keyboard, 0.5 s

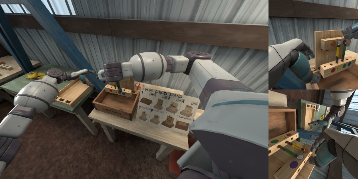R -161 369 545, 19 45 87, -97 21 11, 18, tips 22 38 153, 30 77 155, 6 77 154. L -337 477 601, 63 77 5, -37 36 -86, 69, tips 21 -13 153, 30 -102 154, 6 -103 154. Base. Head -32 44. Camera 735, 0 69 72, 100 0 0

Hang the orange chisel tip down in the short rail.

R> d61 r50 w88 k15 e4 j9
